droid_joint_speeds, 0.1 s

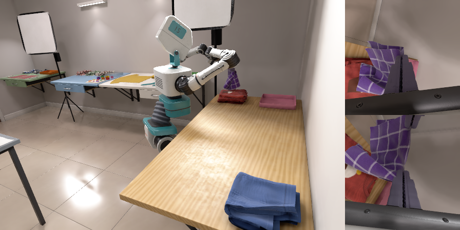R joints 125 31 -91 117 -109 84 5, 522 -73 1033, 80 6 -60, 60 -16 79, 2. L joints 111 35 -80 109 -108 74 151, 553 41 1036, 72 -32 -61, 60 -17 79, 2. Torso joints 187. Base. Camera -512 -1461 1369, 31 87 -38, 93 -37 -8

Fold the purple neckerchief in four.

[0.01, 0.01, 0.01, 0.02, 0.00, 0.01, 0.01, 0.98, 0.01, 0.00, 0.00, 0.01, 0.00, 0.01, 0.01, 0.98, 0.000, 0.080, -0.001, -0.62]
